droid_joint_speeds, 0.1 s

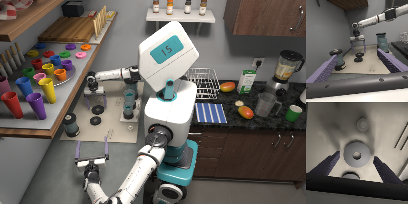R joints 84 18 -92 40 -91 83 87, 633 -229 46, 0 0 -100, -91 -42 0, 109. L joints 90 83 -128 118 -146 -39 -151, 422 172 188, 47 -88 0, -88 -47 0, 128. Torso joints 397. Base. Camera -104 815 1105, 22 -74 -64, -96 -29 1

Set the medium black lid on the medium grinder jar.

[-0.07, -0.02, -0.01, -0.05, -0.01, -0.08, -0.08, 0.15, 0.00, 0.01, 0.00, 0.00, 0.00, 0.00, 0.00, 0.00, 0.000, 0.000, 0.000, 0.00]
